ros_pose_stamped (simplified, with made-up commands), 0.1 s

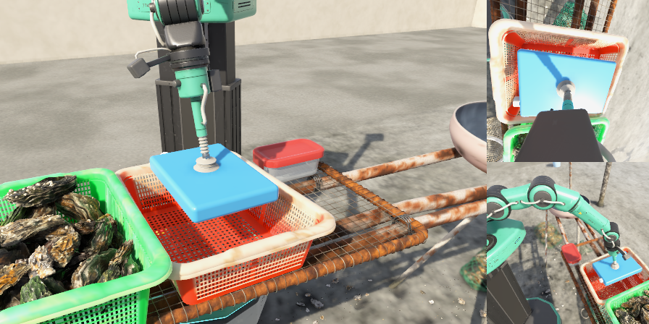R 566 322 144, 13 19 -97, 50 84 23, 0. Camera 1137 578 449, -86 -29 -42, -32 95 0
pose: {position: {x: 0.5662, y: 0.3217, z: 0.1443}, orientation: {x: 0.263, y: 0.958, z: 0.110, w: 0.036}}
gripper: {position: 0.0000}

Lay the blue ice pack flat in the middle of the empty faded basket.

pose: {position: {x: 0.5672, y: 0.3222, z: 0.1078}, orientation: {x: 0.262, y: 0.957, z: 0.115, w: 0.038}}
